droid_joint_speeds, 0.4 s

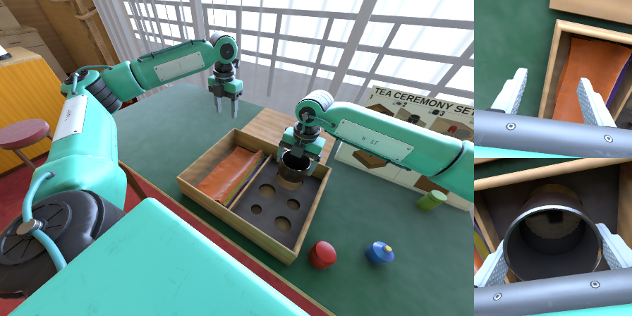R joints 90 5 -88 87 -90 92 -97, 548 99 104, 0 0 -100, -1 -100 0, 96. L joints 97 63 -84 99 95 -101 37, 576 396 189, 0 0 -100, -1 -100 0, 60. Torso joints 540. Base. Camera 123 47 532, 58 39 -72, 55 -83 0

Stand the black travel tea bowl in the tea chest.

[-0.07, -0.01, -0.06, -0.01, -0.06, -0.06, 0.00, 0.20, 0.00, 0.00, 0.00, 0.00, 0.00, 0.00, 0.00, 0.45, 0.000, 0.000, 0.000, 0.000]
